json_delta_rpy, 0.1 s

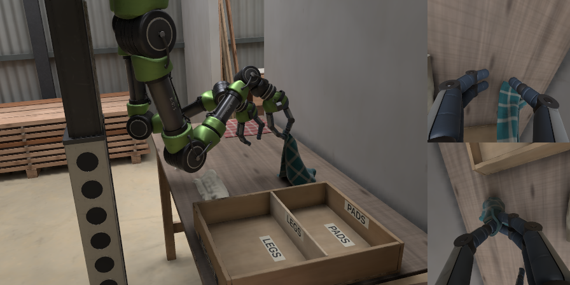R 542 -69 220, 22 -17 -96, -97 11 -24, 0, tips 0 -7 146, 12 6 147, -12 5 147. L 498 124 142, 24 3 -97, 96 13 24, 34, tips 0 26 145, 12 -25 147, -12 -25 146. Base. Camera -19 -1272 685, 23 91 -35, 96 -26 -4

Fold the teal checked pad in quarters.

{"right": {"position": {"x": 0.0, "y": 0.0, "z": 3.0}}}
